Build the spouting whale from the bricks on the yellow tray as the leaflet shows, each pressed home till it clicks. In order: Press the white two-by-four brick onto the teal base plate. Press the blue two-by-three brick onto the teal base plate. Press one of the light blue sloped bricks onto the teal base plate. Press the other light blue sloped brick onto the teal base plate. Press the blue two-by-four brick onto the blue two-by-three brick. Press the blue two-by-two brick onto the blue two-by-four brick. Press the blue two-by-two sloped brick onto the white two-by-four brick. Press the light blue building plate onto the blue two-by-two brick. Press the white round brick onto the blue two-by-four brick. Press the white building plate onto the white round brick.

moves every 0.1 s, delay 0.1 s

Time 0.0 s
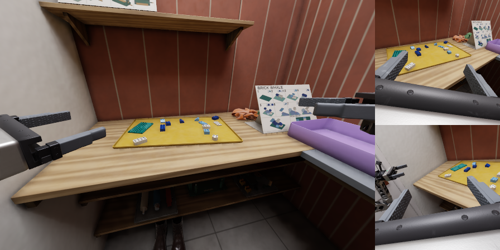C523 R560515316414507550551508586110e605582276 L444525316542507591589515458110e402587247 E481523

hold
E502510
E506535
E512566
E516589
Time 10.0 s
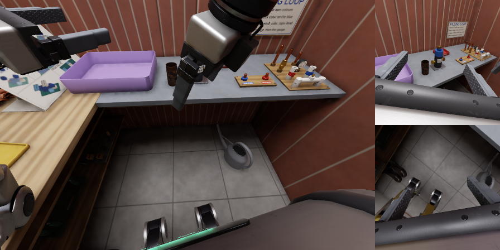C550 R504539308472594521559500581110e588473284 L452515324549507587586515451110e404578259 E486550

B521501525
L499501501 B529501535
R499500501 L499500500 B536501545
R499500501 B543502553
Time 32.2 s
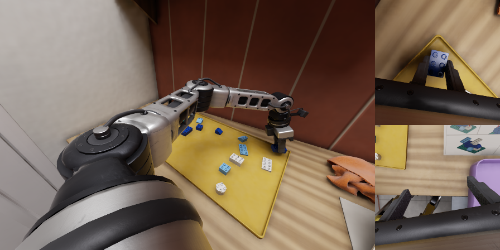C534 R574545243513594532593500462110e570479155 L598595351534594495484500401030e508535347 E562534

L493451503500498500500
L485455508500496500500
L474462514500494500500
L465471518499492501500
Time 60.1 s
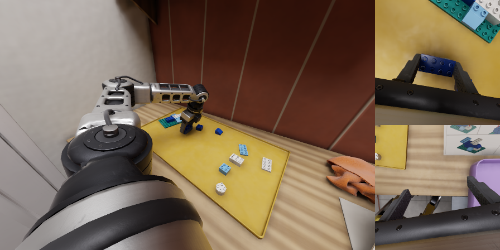C534 R574545243513594532593500462110e571479155 L497596389473594521562500578062e447535348 E562534

L474486538500513500500
L473492542500512500500
L473497541501511500500
L475499538501511500500
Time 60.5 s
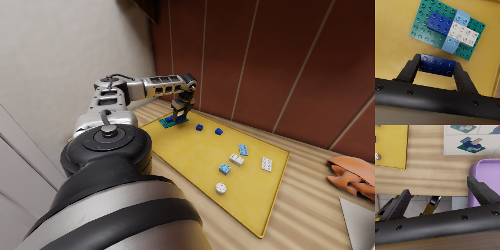C534 R574545243513594532593500462110e571479155 L487589404477594525574500567062e443534346 E562534

L480501530501510500500
L487503521501508500500
L494502511
L498501504
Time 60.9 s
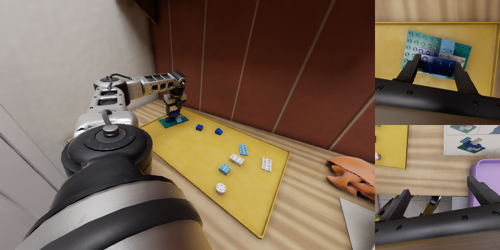C534 R574545243513594532593500462110e571479155 L478589418482594528583500555062e443534346 E562534

hold
hold
L501505500
L501509501
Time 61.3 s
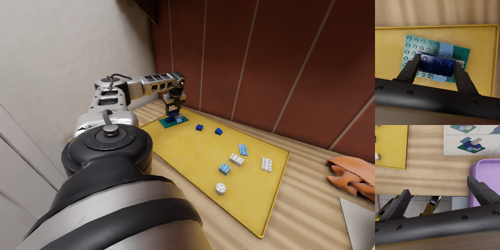C534 R574545243513594532593500462110e571479155 L477590419482594529584500555062e443534346 E562534

L500509501
L500505500
L500502500
L499501501
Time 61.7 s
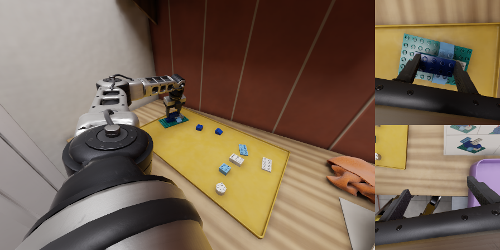C534 R574545243513594532593500462110e571479155 L478593419482594529584500555062e444534347 E562534

L499501500
L500501498
L501501499
hold
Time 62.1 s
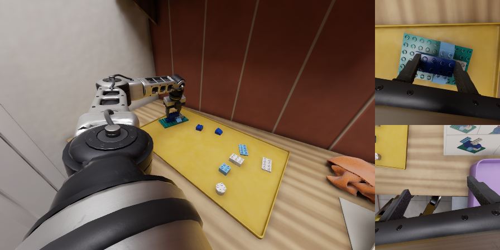C534 R574545243513594532593500462110e571479155 L478593419482594529584500555062e444534346 E562534

L501502501
L500503502
L500507501
L500511500
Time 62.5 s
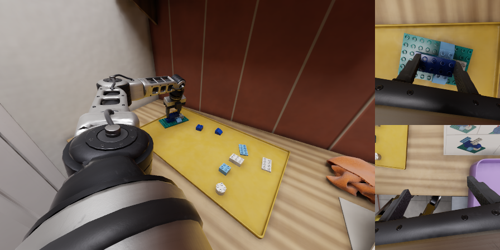C534 R574545243513594532593500462110e571479155 L478593419482594529584500555062e444534347 E562534

L500514500
L500515500
L500514500
L500513500
